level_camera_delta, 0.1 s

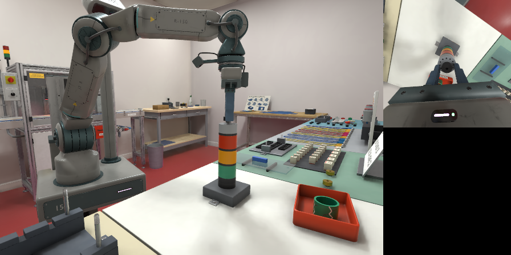R 101 56 556, -1 100 0, 13 1 99, 36. Camera 286, 0 16 99, 100 1 0

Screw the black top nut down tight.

R500500500500519500464
